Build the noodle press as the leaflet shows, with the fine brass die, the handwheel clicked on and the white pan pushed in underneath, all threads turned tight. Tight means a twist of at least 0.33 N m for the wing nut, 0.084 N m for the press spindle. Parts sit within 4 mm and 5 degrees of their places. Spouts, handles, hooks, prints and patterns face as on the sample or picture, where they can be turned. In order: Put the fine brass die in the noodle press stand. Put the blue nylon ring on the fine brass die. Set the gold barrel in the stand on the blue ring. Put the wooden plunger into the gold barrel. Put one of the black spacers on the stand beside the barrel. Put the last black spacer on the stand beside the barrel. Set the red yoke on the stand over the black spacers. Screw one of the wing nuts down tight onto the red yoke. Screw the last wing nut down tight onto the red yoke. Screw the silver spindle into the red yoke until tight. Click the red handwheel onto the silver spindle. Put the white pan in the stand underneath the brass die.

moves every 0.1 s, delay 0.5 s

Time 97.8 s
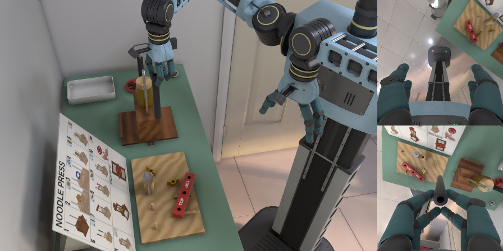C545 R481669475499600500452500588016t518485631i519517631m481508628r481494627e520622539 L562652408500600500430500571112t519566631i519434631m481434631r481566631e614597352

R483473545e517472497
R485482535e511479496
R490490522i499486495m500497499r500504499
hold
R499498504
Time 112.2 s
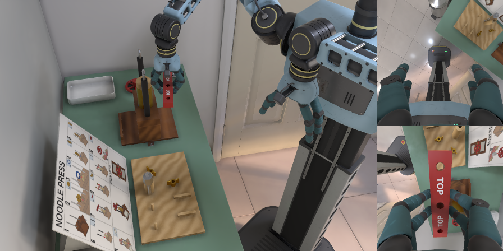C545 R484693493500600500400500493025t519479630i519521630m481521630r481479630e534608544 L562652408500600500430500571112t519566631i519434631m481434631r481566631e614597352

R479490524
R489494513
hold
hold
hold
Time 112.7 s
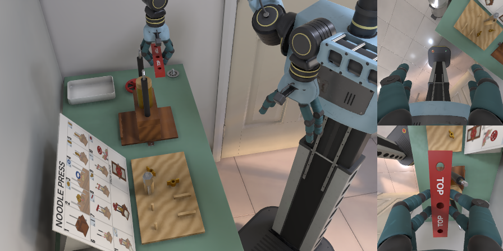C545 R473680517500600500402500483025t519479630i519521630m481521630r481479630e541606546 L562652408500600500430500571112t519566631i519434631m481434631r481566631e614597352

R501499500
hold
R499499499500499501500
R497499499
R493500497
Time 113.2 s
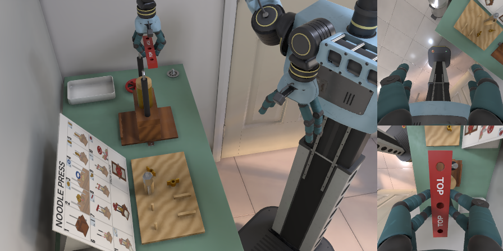C545 R469679522500600500402500481025t519479630i519521630m481521630r481479630e540607546 L562652408500600500430500571112t519566631i519434631m481434631r481566631e614597352

R487501496500499501500
R484502495
R484503496500499501500
R488505497
R494506499
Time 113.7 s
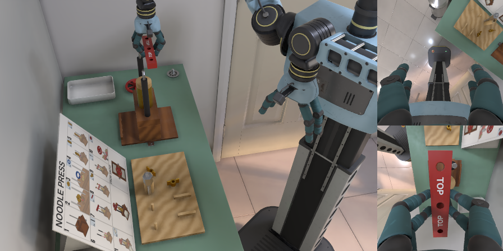C545 R467679522499600500402500480025t519479630i519521630m481521630r481479630e539608545 L562652408500600500430500571112t519566631i519434631m481434631r481566631e614597352

R499507500
R502509500500500501500
R502513500
R502519500
R501522500
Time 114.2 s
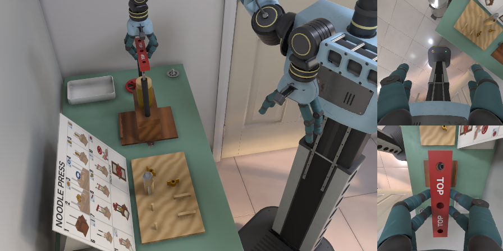C545 R461680520499600500402499479025t519479630i519521630m481521630r481479630e533610544 L562652408500600500430500571112t519566631i519434631m481434631r481566631e614597352

R502521499
R502516499
R502510500
hold
hold
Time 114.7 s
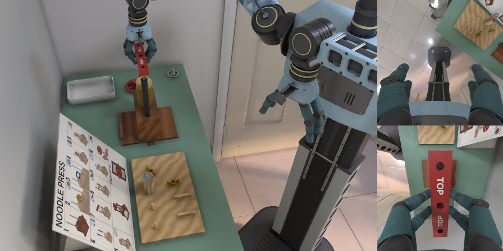C545 R460686520498600500402498479025t519479630i519521630m481521630r481479630e532611544 L562652408500600500430500571112t519566631i519434631m481434631r481566631e614597352

hold
R502500500t500512496i500479492m500480492r500520492
Rt500501500i500501500m500499500r500499500
Rt500498500i500502500m500502500r500498500
Rt500496500i500504500m500504500r500496500
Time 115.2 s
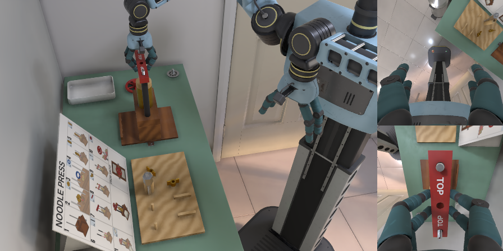C545 R460693520498600500402498479025t519479630i519521630m481521630r481479630e530613544 L562652408500600500430500571112t519566631i519434631m481434631r481566631e614597352

R501500500t500494500i500505500m500505500r500495500
Rt500494500i500505500m500506500r500494500
Rt500496500m500504500r500496500
Rt500498501r500498501
hold
hold
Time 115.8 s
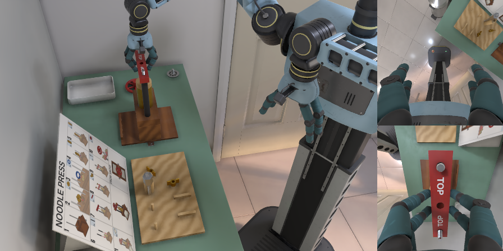C545 R461693520498600500402498479031t519477630i519524631m481524631r481476630e530613544 L562652408500600500430500571112t519566631i519434631m481434631r481566631e614597352

R502496500
R502493499t500501500i500499500m500499500r500502500
R502485496500498500500i500500501m500500501r500501500
R503479490500495500500r500501500
R505475479500490500500i500499500m500499500
R508475467500485500500r500501500
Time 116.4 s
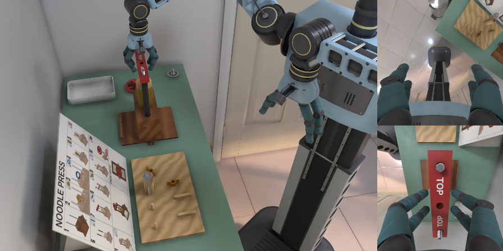C545 R460693520498600500402498479042t519471631i519529631m481529631r481471631e530613544 L562652408500600500430500571112t519566631i519434631m481434631r481566631e614597352

R513480457500481500500t500504499i500493498m500493498r500507498
R518487452500479500500t500503500i500498500m500498500r500502500
R523496451500478500500t500506499i500491498m500491498r500509498
R526505453500477500500t500499501i500501501m500501501r500499501
R527516455500477499500t500504499i500494499m500494499r500506499
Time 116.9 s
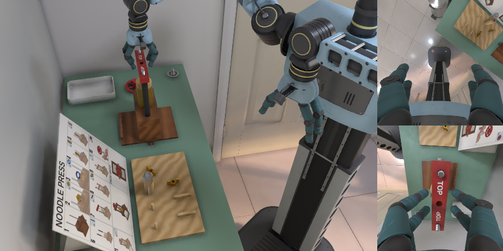C545 R461685514498600500405498470041t519471631i519528631m481528631r481472631e531612544 L562652408500600500430500571112t519566631i519434631m481434631r481566631e614597352

R526524458499477499500t500500501i500501501m500501501r500499501
R522532461499477499500i500501501m500501501r500499501
R519537463499477500500i500501501m500501501r500499501
R516541465500477500500t500501500r500499500
R515543467500477500500i500499500m500499500r500501500
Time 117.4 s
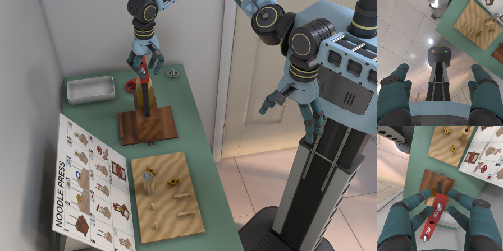C545 R469683496498600501417499444031t519475631i519523630m481523630r481477630e529612543 L562652408500600500430500571112t519566631i519434631m481434631r481566631e614597352

R514544468500477500500t500502500
R513545469500477500500i500499500m500499500
R513545469499477500500t500505498i500493498m500493498r500507498
R513546470500477500500t500501500i500499500m500499500r500501500
R513546470500477500500t500506499i500492498m500493498r500508498
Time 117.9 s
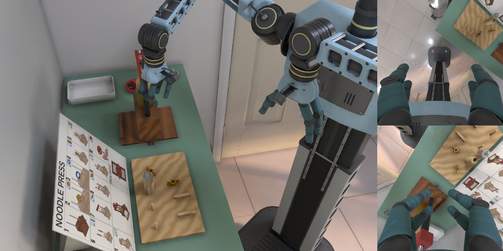C545 R476698480499600500441499420030t519476631i519523631m481523631r481477631e521618539 L562652408500600500430500571112t519566631i519434631m481434631r481566631e614597352

R513546470500477500500t500501501i500500501m500500501r500500501
R512546470500477500500t500505499i500492498m500492498r500508498
R512546471499477500500t500499500i500502501m500502501r500498501
R512546471500477500500t499500500i500501501m500501501r500499501
R512546472500477501500i500501501m500502501r500499501e493536471
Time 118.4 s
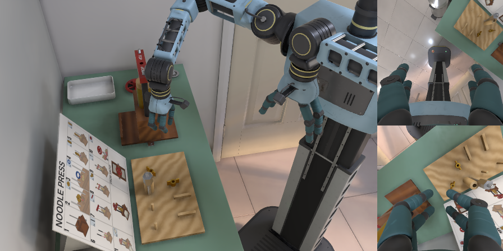C545 R481720465500600500474500403022t519481631i519519630m481519630r481482630e509635530 L562652408500600500430500571112t519566631i519434631m481434631r481566631e614597352

R512545473500478501500t500504499i500494498m500494498r500506498
R511541474500479501500t500499500i500499500m500501500r500500501
R509532479499483501500t500503499i500495498m500495498r500505498
R507523486500488501500t500499501i500503501m500502501r500497501
R504512493t500500501
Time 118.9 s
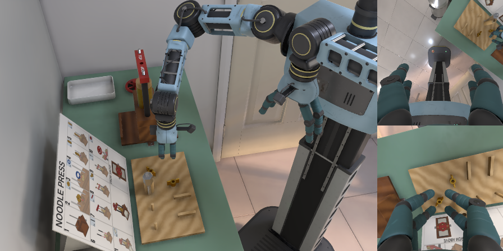C545 R486740453500600500508500400018t518482631i519517631m481517631r481483631e504653519 L562652408500600500430500571112t519566631i519434631m481434631r481566631e614597352

R503505497500497500500
hold
hold
hold
hold
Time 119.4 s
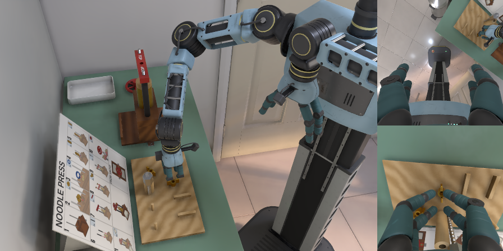C545 R489753445500600501530501405015t518484631i519515630m481515630r481485631e504662510 L562652408500600500430500571112t519566631i519434631m481434631r481566631e614597352

hold
hold
R500499501
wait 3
R502501500
R502504500
R503508500500501500500
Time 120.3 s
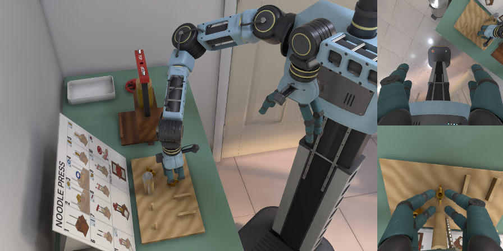C545 R489754444500600500531500405016t518484631i519516631m481516631r481484631e504662510 L562652408500600500430500571112t519566631i519434631m481434631r481566631e614597352

R502512500
R502514500
R502514499t500505500i500496500m500496500r500505500
R502511499
R501508500t500505500i500496500m500496500r500505500
Rt500501500r500501500
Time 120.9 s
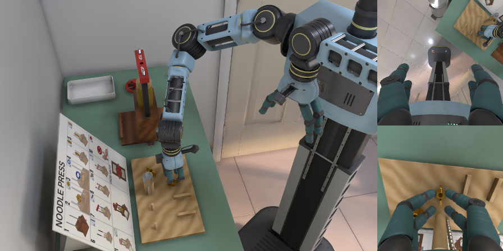C545 R489755444500600500531500405016t518484631i519516631m481516631r481484631e504663510 L562652408500600500430500571112t519566631i519434631m481434631r481566631e614597352

Rt500506498i500491497m500491497r500509497
Rt500501500i500497500m500498500r500502500
Rt500507497i500491496m500492496r500509496
R502499500t500517491i500476486m500475486r500525485
Rt500528481i500462470m500462470r500538469
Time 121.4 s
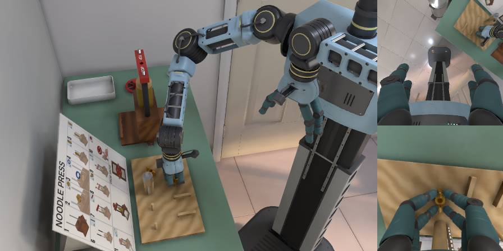C545 R489760444500600500530500405008t518488631i519513631m481513631r481488631e505666508 L562652408500600500430500571112t519566631i519434631m481434631r481566631e614597352

Rt500529479i500460465m500460465r500540464
Rt500528480r500540465
Rt500527481
hold
hold
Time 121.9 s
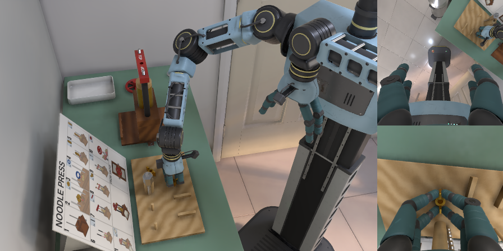C545 R489761444500600500530500405000t518493630i519508629m481508629r481493629e505666508 L562652408500600500430500571112t519566631i519434631m481434631r481566631e614597352

R501497500
R501494500
R500486503500499500500
R499477508500497500500
R496464517500493500500
R494454524500490500500
R492447530500488500500
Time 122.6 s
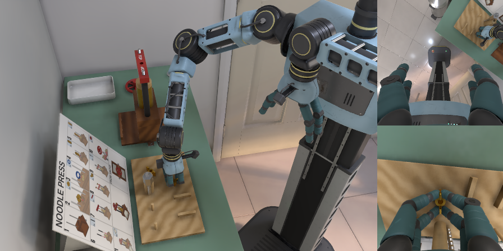C545 R489760444500600500530500405000t518494629i519508629m481507629r481493629e505666508 L562652408500600500430500571112t519566631i519434631m481434631r481566631e614597352

R491443534500487500500
R491442535500486500500
R491442536500486500500
R491442536501486500500
R491442537501486500500
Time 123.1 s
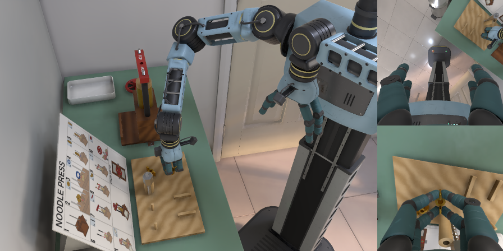C545 R487748450500600500538500407000t518494629i519508629m481507629r481493629e504659514 L562652408500600500430500571112t519566631i519434631m481434631r481566631e614597352

R492443538501486499500
R492443539500486499500
R492444540500486499500
R492444541500486500500e534465521
R492445542501486500500
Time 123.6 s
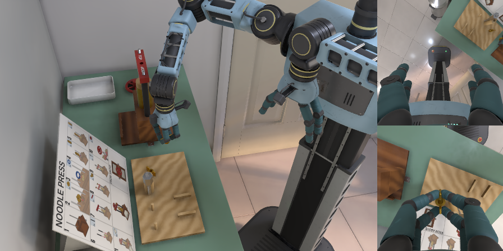C545 R483724465499600500555500417000t518494629i519508629m481507629r481493629e508639529 L562652408500600500430500571112t519566631i519434631m481434631r481566631e614597352

R492447543501486500500
R490450546501485500500
R487454548500485500500
R481460551500486500500
R476468553500486500500
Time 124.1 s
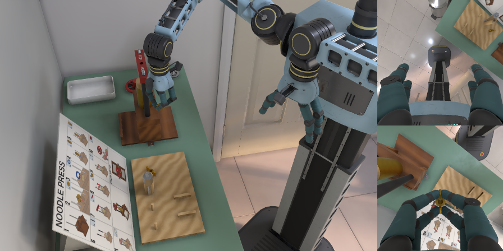C545 R479698483499600500572500431000t518494629i519508629m481507629r481493629e523617541 L562652408500600500430500571112t519566631i519434631m481434631r481566631e614597352

R471478554501486500500
R467487555501486500500
R465494554501487500500
R465498550501488500500
R473500540501490501500
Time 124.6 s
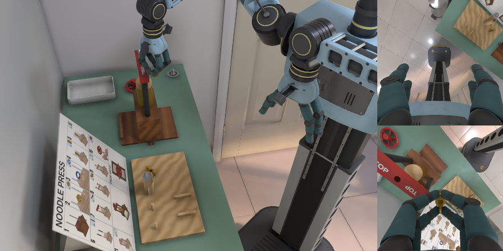C545 R473681501499600500584500446000t518494629i519508629m481507629r481493629e534611545 L562652408500600500430500571112t519566631i519434631m481434631r481566631e614597352

R481501528501493501500
R490501515501496501500t500526482
R497500506
hold
hold
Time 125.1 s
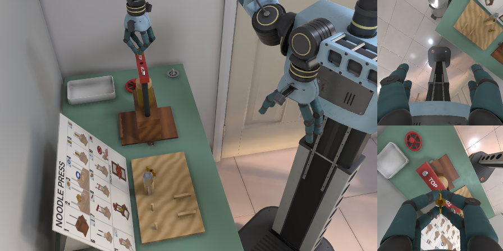C545 R458677525500600499594499465000t518494629i519508629m481507629r481493629e532614545 L562652408500600500430500571112t519566631i519434631m481434631r481566631e614597352

hold
R502500503500500501500
R503500507
R505500513498500502500
R507501517497500503500
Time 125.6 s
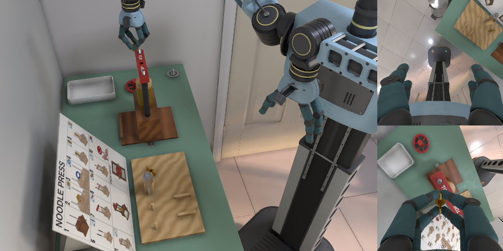C545 R455677529500600500595500468000t518493629i519508629m481507629r481493629e530615544 L562652408500600500430500571112t519566631i519434631m481434631r481566631e614597352

R507503517497500503500
R507504515497500502500
R505505509
R503506505499500501500
R502508501
R501508500
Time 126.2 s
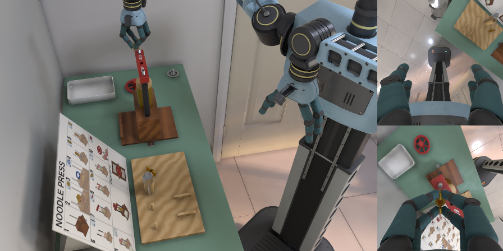C545 R456678533498600498595502468000t518493629i519508629m481507629r481493629e533614545 L562652408500600500430500571112t519566631i519434631m481434631r481566631e614597352

R502508499
R502507500
R502507500
R501504500
hold
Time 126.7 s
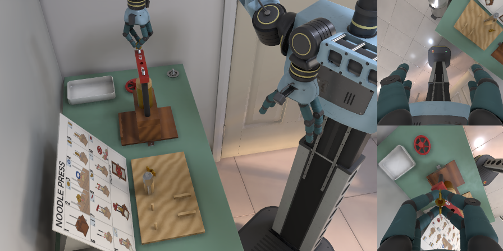C545 R457681537496600496595503468000t518493629i519508629m481507629r481493629e535615547 L562652408500600500430500571112t519566631i519434631m481434631r481566631e614597352

hold
hold
hold
Rt500526483m500460464
R502500501499504501500
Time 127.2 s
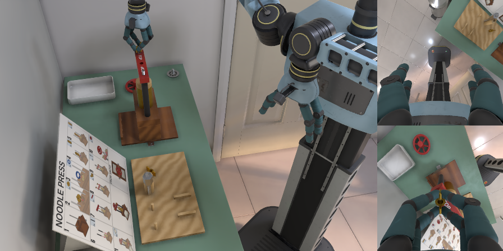C545 R457684536496600496595503468000t518493629i519507629m481507629r481493629e535615547 L562652408500600500430500571112t519566631i519434631m481434631r481566631e614597352

R502500501498522500500
R501500501497543499500
R501500501496559498500
R501500501496565498500
R501500501496567498500
R502500501496567498500
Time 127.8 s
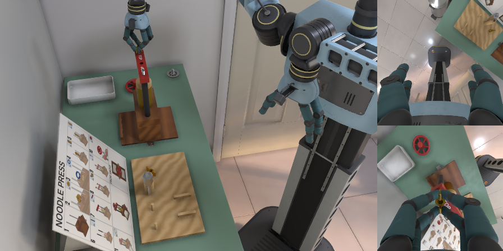C545 R457684536496600497592503462000t518493629i519507629m481507629r481493629e535615546 L562652408500600500430500571112t519566631i519434631m481434631r481566631e614597352

R502500501496567499500
R502500501497567499500
R502500501497567498500
R502500501496568498500
R502500501496568498500
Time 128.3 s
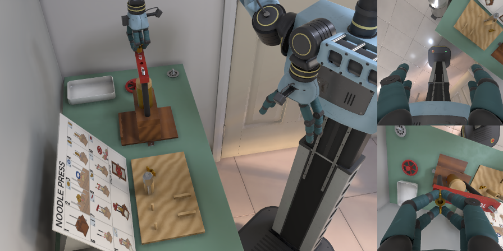C545 R457684536496600496527497404000t518493629i519507629m481507629r481493629e534612545 L562652408500600500430500571112t519566631i519434631m481434631r481566631e614597352

R502500501497568498500e498488493
R502500501497567498500
R502500501497567498500
R502500501496567498500
R502500501496567498500
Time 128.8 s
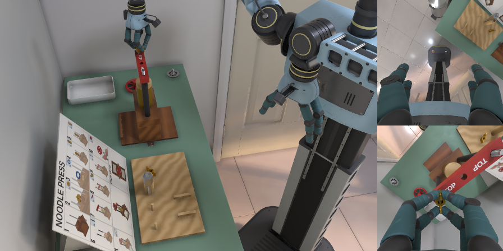C545 R457684537496600496435494424000t518493629i519507629m481508629r481493629e534609544 L562652408500600500430500571112t519566631i519434631m481434631r481566631e614597352

R502500501496567497500
R502500501496567497500e494488490
R502500501495568498500
R502500501496568498500
R502500501496568499500
